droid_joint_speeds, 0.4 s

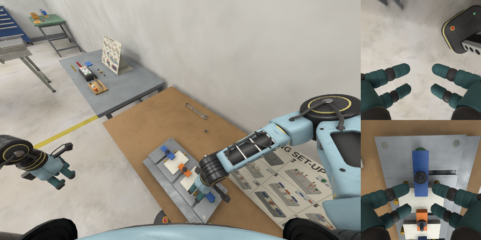R joints 91 31 -127 136 63 -65 -22, 246 -96 88, 0 0 -100, -68 73 0, 30, tips 19 -23 109, 19 23 109, -19 23 109, -19 -23 109. L joints 82 115 -100 129 -99 74 -110, 273 450 161, 0 1 -100, -58 -82 -1, 29, tips 19 23 109, 19 -23 109, -19 -23 109, -19 23 109. Torso joints 823. Base. Head 0 50. Camera 129 1 669, 65 0 -76, 0 -100 0

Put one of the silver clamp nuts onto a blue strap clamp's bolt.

[0.03, -0.01, -0.01, 0.01, 0.02, 0.02, 0.01, 0.74, 0.000, 0.000, 0.000, 0.000, 0.000, 0.003, 0.000, 0.000, 0.000, 0.000, 0.000, 0.000, 0.00, 0.00, 0.00, 0.00, 0.00, 0.01, 0.00, 0.74, 0.000, 0.000, 0.000, 0.000, 0.000, 0.000, 0.000, 0.000, 0.000, 0.000, 0.000, 0.000, -0.002, 0.000, 0.000, 0.000, 0.00, 0.00]
